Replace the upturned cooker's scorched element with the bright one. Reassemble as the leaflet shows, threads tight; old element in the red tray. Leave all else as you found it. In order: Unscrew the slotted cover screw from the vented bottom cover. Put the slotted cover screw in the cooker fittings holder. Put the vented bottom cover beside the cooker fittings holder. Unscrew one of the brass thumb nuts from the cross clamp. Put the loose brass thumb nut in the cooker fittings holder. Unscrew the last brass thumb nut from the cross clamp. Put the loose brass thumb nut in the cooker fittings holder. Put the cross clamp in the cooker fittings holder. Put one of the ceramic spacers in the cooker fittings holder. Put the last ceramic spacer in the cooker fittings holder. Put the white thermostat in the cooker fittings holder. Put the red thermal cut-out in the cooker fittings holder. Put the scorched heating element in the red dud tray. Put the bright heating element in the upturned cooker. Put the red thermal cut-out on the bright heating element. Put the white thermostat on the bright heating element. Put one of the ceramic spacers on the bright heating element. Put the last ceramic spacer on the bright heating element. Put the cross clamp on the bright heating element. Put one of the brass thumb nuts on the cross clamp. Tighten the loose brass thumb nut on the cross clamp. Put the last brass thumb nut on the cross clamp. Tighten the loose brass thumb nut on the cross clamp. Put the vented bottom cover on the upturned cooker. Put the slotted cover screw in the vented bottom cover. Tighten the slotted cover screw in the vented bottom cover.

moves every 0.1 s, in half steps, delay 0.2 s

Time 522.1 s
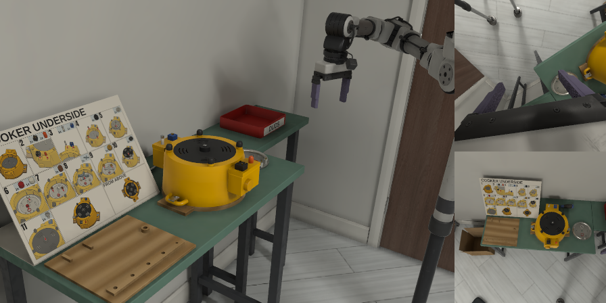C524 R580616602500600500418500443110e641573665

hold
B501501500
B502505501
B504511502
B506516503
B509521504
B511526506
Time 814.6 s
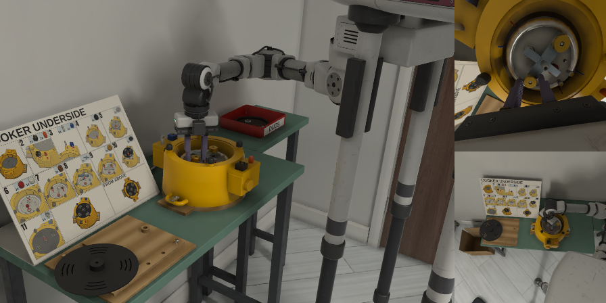C524 R482646557500600500588500547031e535593630

R500500500500378500500
R500500500500378500500e500496500
R500500500500376500500
R500500500499376498500
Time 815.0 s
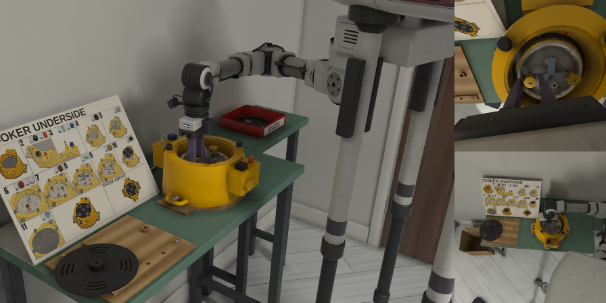C524 R482646557500600500530500595031e535591630

R501500502499376498500
R500500500498376501500
R500500500498376501500
R500500500500378500500e501496502
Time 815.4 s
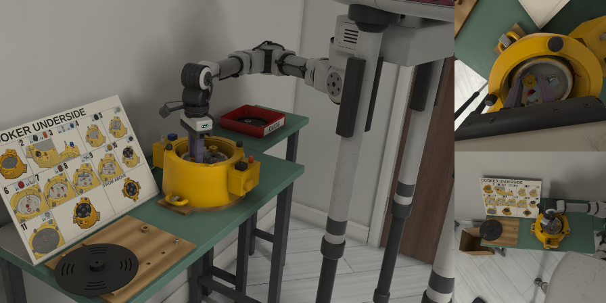C524 R483646557500600500435500576031e535590630

R500500500500378500500
R500500500500376500500
R500500500500376500500
R500500500500376500500
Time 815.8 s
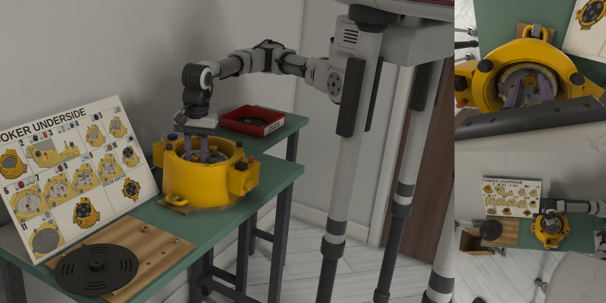C524 R483646557500600500400500497031e535588630

R500500500500376500500e500500500
R500500500500378500500
R500500500500378500500
R500498500500376500500
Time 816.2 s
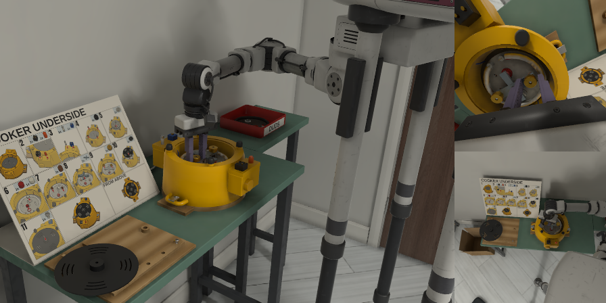C524 R483646557500600500431500428031e535587630

R500500500500376500500
R500500500500376500500
R500500500499386498469
R500500500499426498500
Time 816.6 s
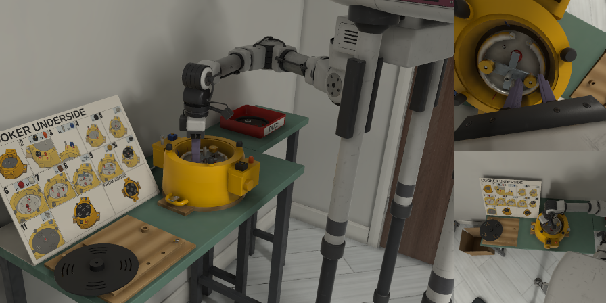C524 R483646557499600500524500403031e535586630

hold
hold
hold
hold
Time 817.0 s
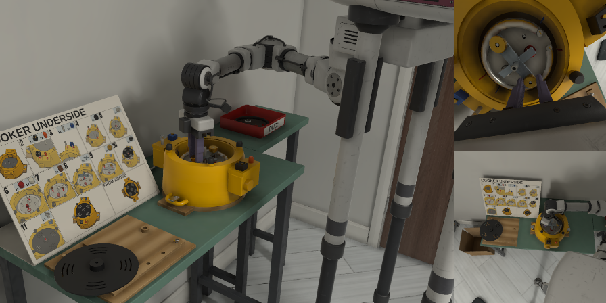C524 R483646557500600500554500416023e535586630

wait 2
R500500500500548500500
R500500500500598500500
R500500500500622500500
R500500500502624499500
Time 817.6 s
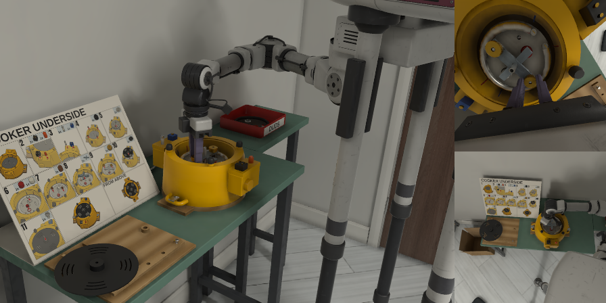C524 R483646557500600500533500406023e535586630

R500500500502624499500e500520500
R500500500502624499500
R500500500502622499500
R500500500502622499500e496504497
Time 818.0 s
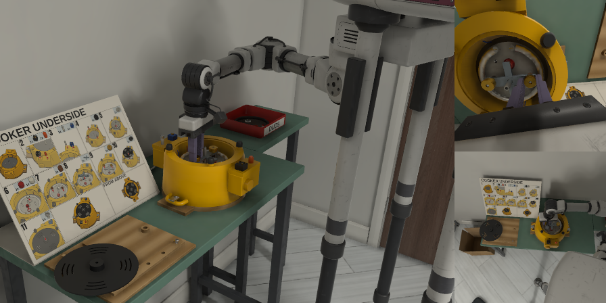C524 R483646557500600500438500421023e535588630

R500500500502624499500
R500500500502624499500
R500500500502624499500e496508497
R500500500500624500500
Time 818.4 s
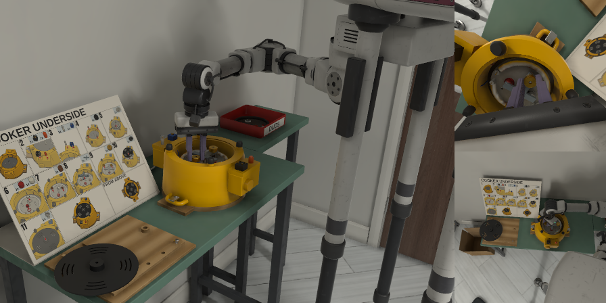C524 R482646557499600500401499487023e535588630

R500500500499624498500
R500500500499624498500
R500500500500624500500e499510498
R500500500500622500500
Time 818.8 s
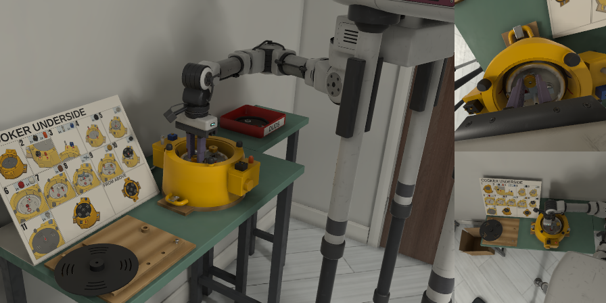C524 R482646557500600500436500577023e535590630

R500500500500622500500
R500500500500624500500e499512498
R500500500500624500500
R500500500500624500500
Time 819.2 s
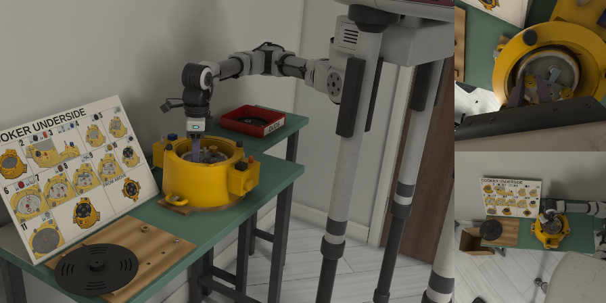C524 R482646557500600500508500600023e535591630

R500500500500626500500e503512501
R500500500500626500500
R500500500500626500500
R500500500500620500510
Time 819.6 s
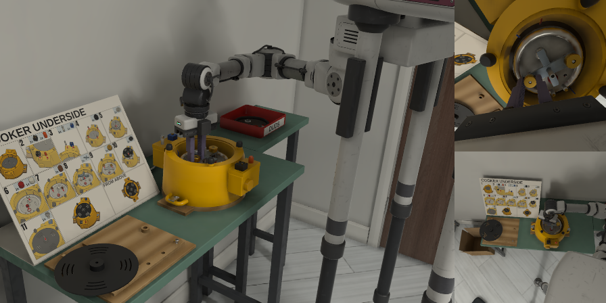C524 R483646557500600500588500548024e535594630

R500500500500578500507
hold
hold
R500500500500502500500
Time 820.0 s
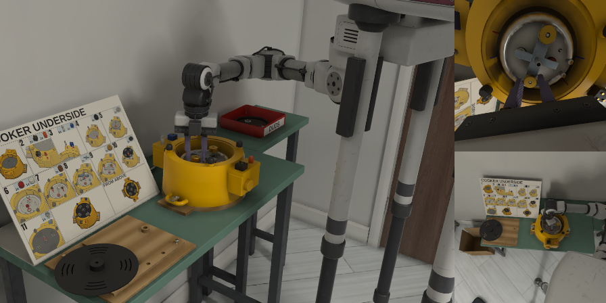C524 R483646557500600500600500494034e535595630

hold
hold
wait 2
R499474498500498500500e493494495
R496450489500490500511
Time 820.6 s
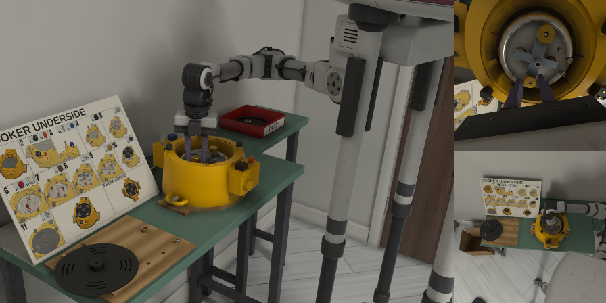C524 R483646557500600500600500492031e535595630

R478444457500464500500
R461454421500434500500
R447476397500414500500
R441496386500406500500
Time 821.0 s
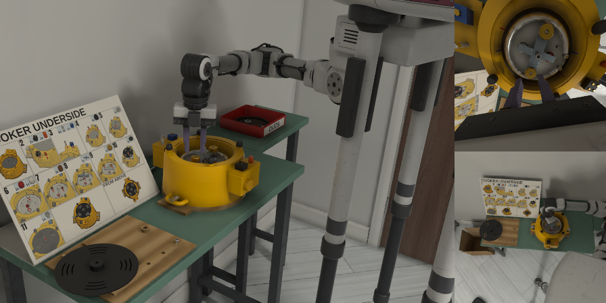C524 R479637551500600500600500510031e526589624

R441508382500402500500
R441512382498402501500
R439516383498402501500
R439516383499402503500
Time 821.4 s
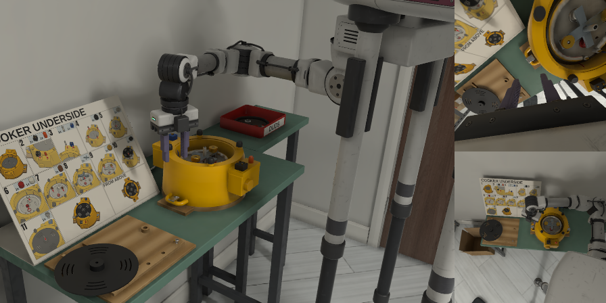C524 R467636528501600500571499571042e507587604

R439514383499402503500
R439514383499402503500
R439516383499402503500
R437518384497402504500
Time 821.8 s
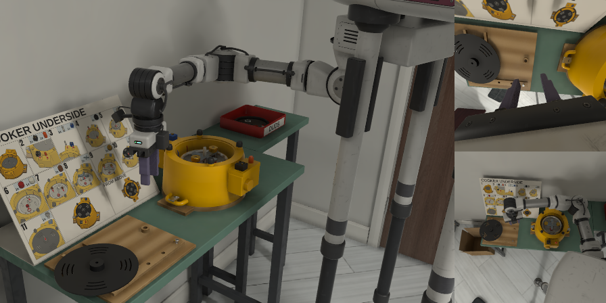C524 R455639503501600501507499600042e495586579

R438526386497404504500
R442542393499410503500
R451568408499426503500
R462586432499444503500
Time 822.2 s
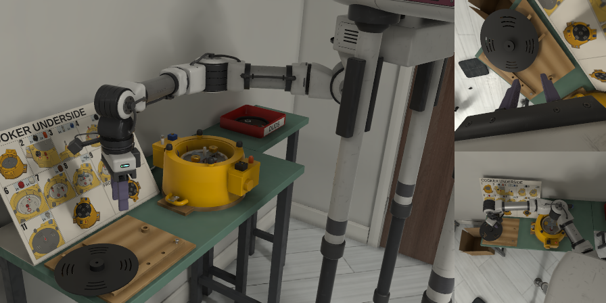C524 R443644479501600500441500581042e491587551

R475584464499466503500
R488564486499486503500
R495536498
R498514501
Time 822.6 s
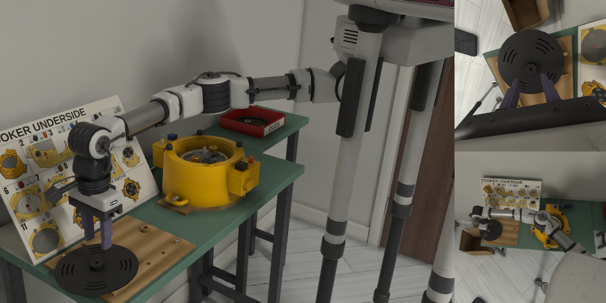C524 R436660467501600501416500555042e493594536

hold
hold
hold
hold
hold
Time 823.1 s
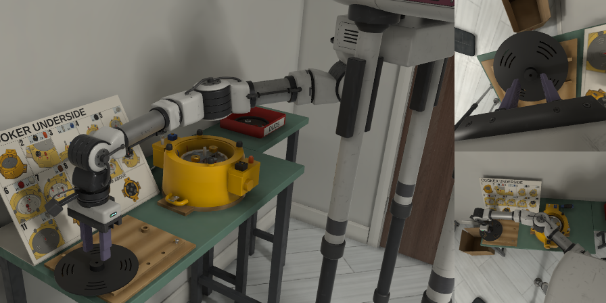C524 R436663467500600500416500555042e493595536

R497516499500498500500
R497532499
R497538499
R498530501
R500518500
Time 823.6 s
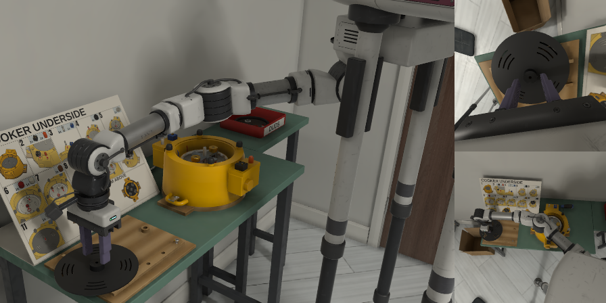C524 R436667467500600500416500554042e494597535

hold
hold
R500500500500500500460
R500500500500500500460
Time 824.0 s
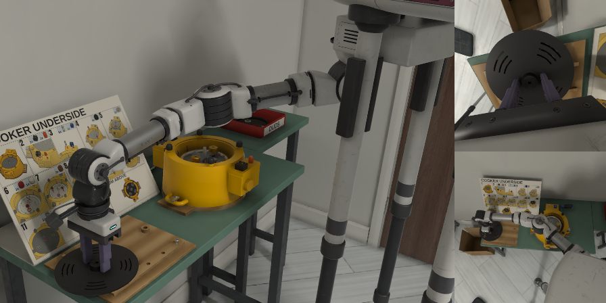C524 R436670467500600500416500554042e494598534

R500500500500500500460
hold
R500500500500500500469
hold
hold
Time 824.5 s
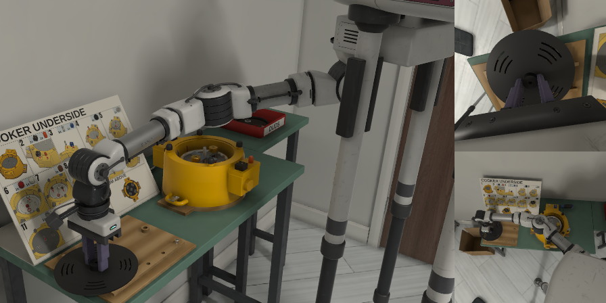C524 R436670467500600500416500554029e494598534

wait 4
R500474500
R501444502
R505408509
R511388519
R521380537
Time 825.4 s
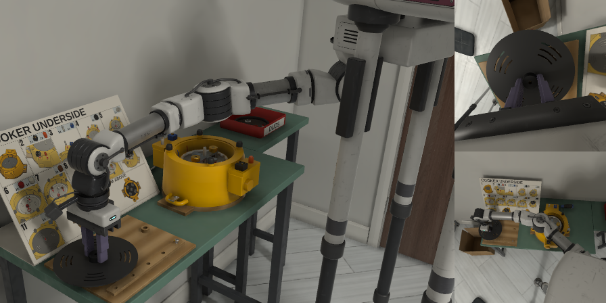C524 R436660468500600500416500554029e493593537

R531388556e490456581
R543412581
R554438600
R560468615
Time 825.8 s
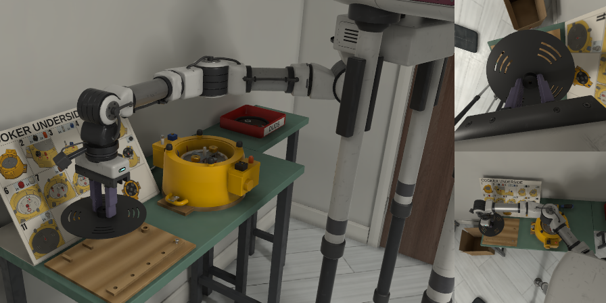C524 R442637478499600500416499554029e491583554

R563486621501500497500
R564498622503500496500
R566500621
R566500621
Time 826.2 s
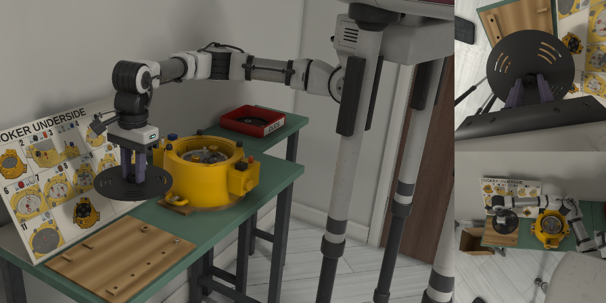C524 R454632503499600500416499554029e496582582

R564500622e563514616
R563502621
R563502621
R566500621
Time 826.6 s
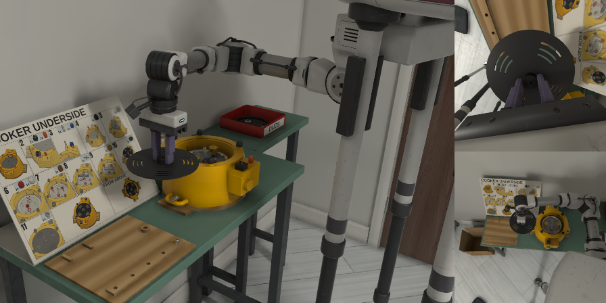C524 R468631528499600500416499554029e509584607

R565498620
R562500619
R558504612501500497500
R546512586
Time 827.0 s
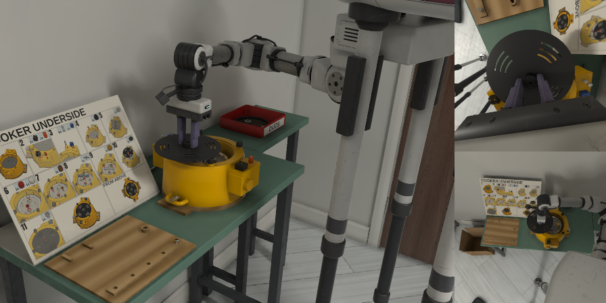C524 R481631553499600500416499554029e530585627

R530518559
R514514529
hold
hold
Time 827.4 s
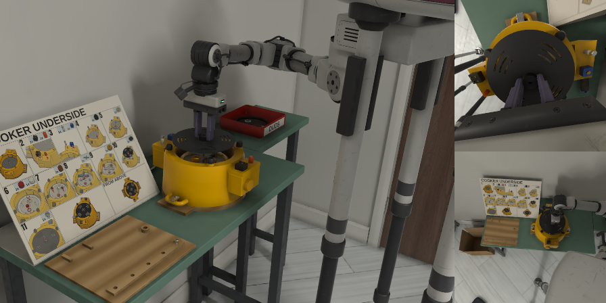C524 R488633566500600500416500554029e544588635

hold
hold
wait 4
R503514501e504476503
R503526501
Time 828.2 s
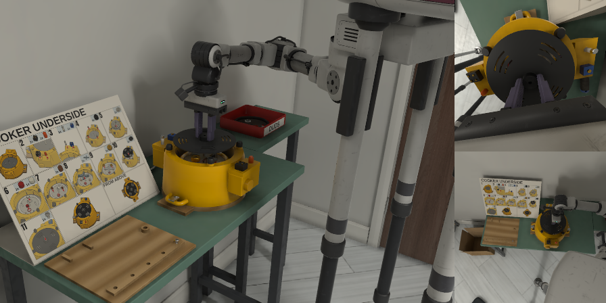C524 R488633566500600500416500554029e544587635

R501528502
R500526500
R500524500
R500520500
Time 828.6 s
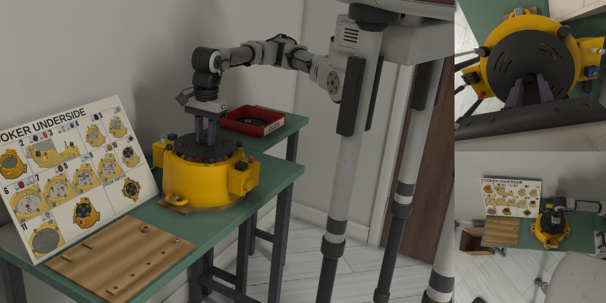C524 R488637566500600500416500554029e545586636

R500514500
hold
hold
R500504500500500500513
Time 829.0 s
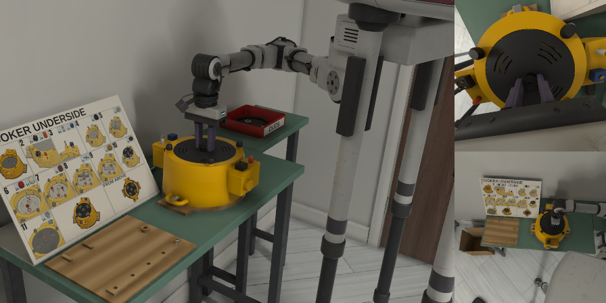C524 R488641566500600500416500554029e545588636

hold
hold
hold
hold
hold
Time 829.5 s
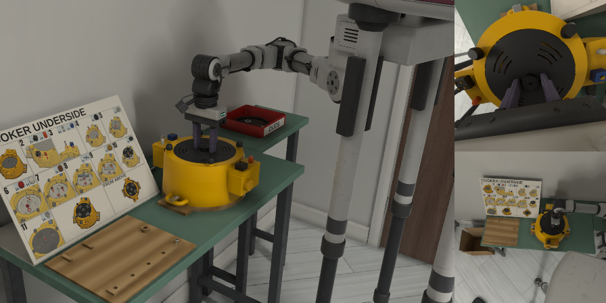C524 R488642566500600500416500554042e545588636

R500474496
R498452485500500500475
R491454448
R484472406
R478492379
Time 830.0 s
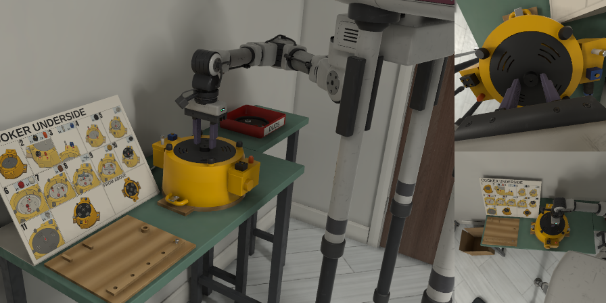C524 R488636564500600500416500554042e541584634

R479510372
R479520372e398504413
R479524372e403512405
R479526372e412512396
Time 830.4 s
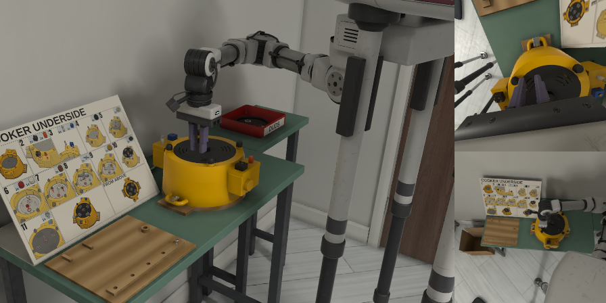C524 R484635539500600500416500554017e519582618

R479528372e423510394
R480542378e433522393
R479552385
R483576404
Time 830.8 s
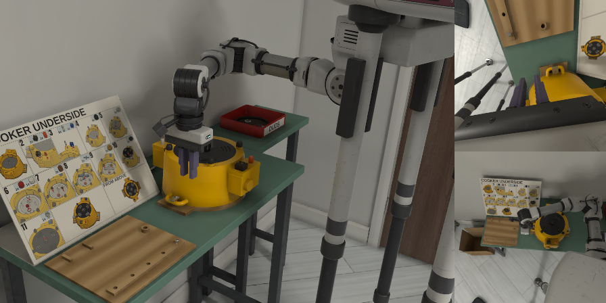C524 R479641512501600500416500554017e502585596

R487592427
R491586459
R494564485
R496534497
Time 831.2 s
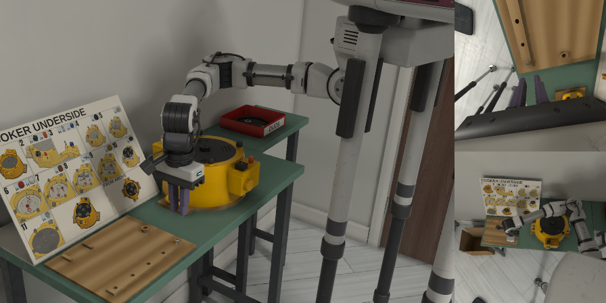C524 R476657493501600501416500554017e496593580

hold
hold
hold
R500500500
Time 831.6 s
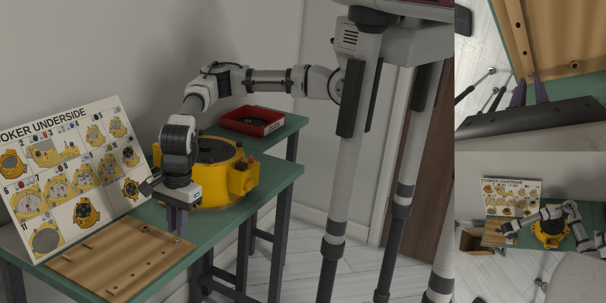C524 R476664493500600500416500554017e496595580

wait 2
R500514500
R498528501501502502500
R498532501
R498526501500500500500
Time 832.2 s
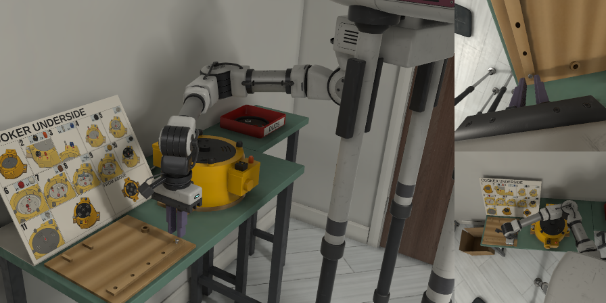C524 R476665492500600500416500554017e496595580

R500516500
hold
hold
R500500500500500500483
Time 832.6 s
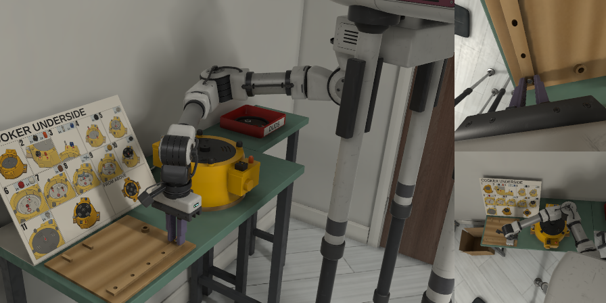C524 R476670493500600500416500554017e496598579

hold
hold
hold
hold
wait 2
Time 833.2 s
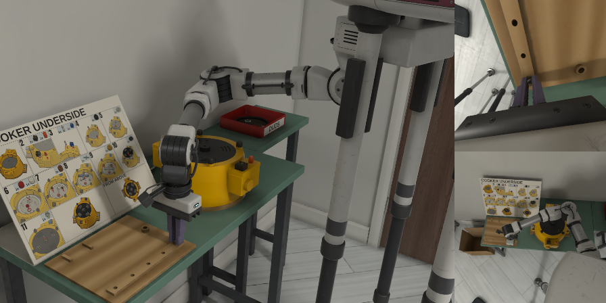C524 R476670493500600500416500554009e496598579

hold
R500474500
R501446502500498500500
R503416510500490500500e501462513
R506398524500476500500e506456527
R509392548500454500500
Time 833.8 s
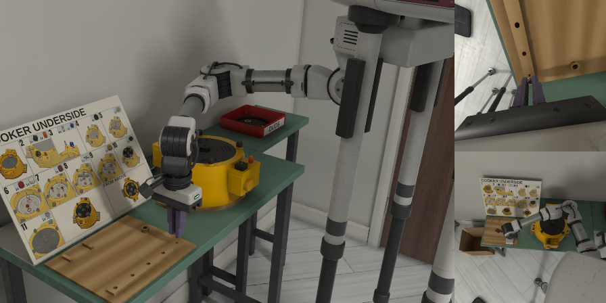C524 R476660493500600500415500552009e496593581

R513404573500430500500
R516428594500408500500
R518452607502394499500
R519468611502390499500
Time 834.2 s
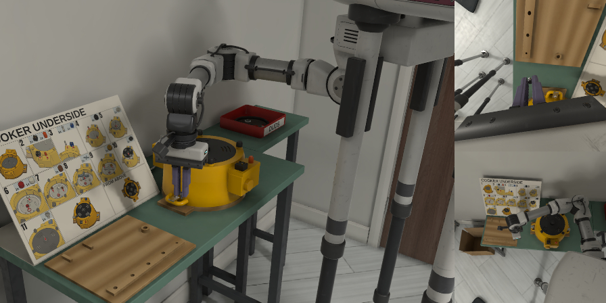C524 R478640507499600499400499507009e501583595

R520476613502388499500
R520480613502388499500
R520482613502386499500
R520482613502386499500e582516578
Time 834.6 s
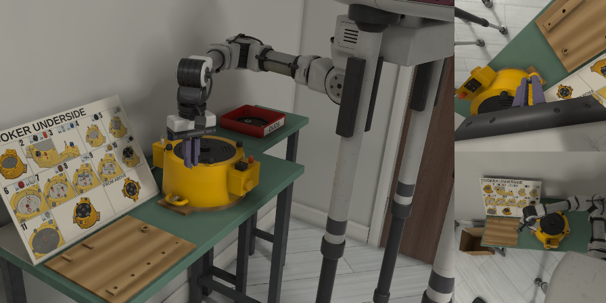C524 R482634528499600499419499441009e511582610

R519482611500388500500
R517484608500392500500
R516490599502400499500e587478552
R512498576502424499500e569470537
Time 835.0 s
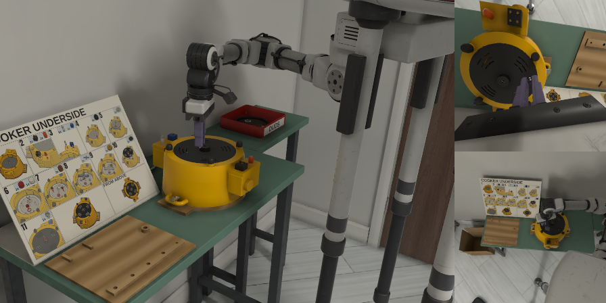C524 R486630554499600499496499400009e534584630

R509506550502450499500
R504506523500474500500
hold
hold
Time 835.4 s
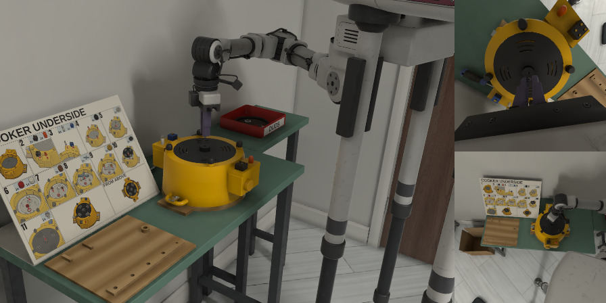C524 R488630566500600500536500407009e545581635

hold
hold
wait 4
R501512502500486500500
R501524502500476500500
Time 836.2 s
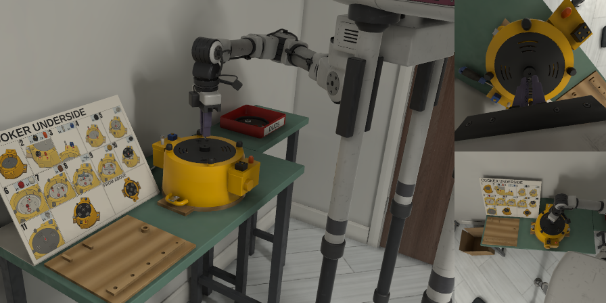C524 R488631566500600500536500407009e545581635

R502528499500478500500
R502522499500488500500
R500514500
R498506501500498500500
